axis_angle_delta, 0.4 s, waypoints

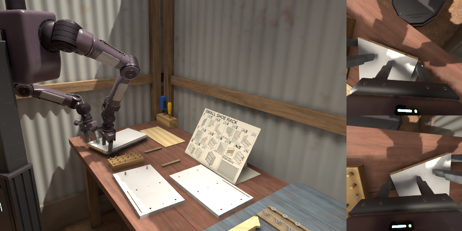R 412 -109 60, 13 22 -97, 46 85 25, 68. L 451 21 61, -2 -26 -97, 9 96 -26, 67. Base. Camera -734 -985 711, 88 35 -31, 37 -93 1

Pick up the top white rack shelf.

right position: 0.5 1.5 5.1; rotation: 0.94 -0.31 -0.15 3.0; gripper: 6.5
left position: -0.3 -1.5 4.9; rotation: -0.98 0.21 0.01 2.5; gripper: 6.4
base: 0.0 0.0 0.0
